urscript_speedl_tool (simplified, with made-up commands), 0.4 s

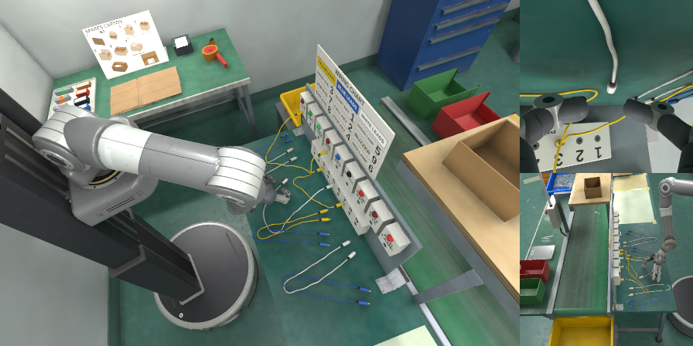R -41 993 578, 49 66 57, -68 -12 72, 34, tips 0 -30 157, 30 125 157, 0 27 160, -30 125 157. Base. Camera 1781, -11 83 54, 99 13 0

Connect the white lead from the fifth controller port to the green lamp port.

speedl(in_tool([-0.003, 0.029, 0.008, 0.00, 0.00, 0.00]), a=5)
rq_move(197)
set_thumb([0.000, 0.000, 0.000])
set_index([0.000, 0.000, 0.000])
set_middle([0.000, 0.000, 0.000])
set_ring([0.000, 0.000, 0.000])
set_base([0.000, 0.000, 0.000])
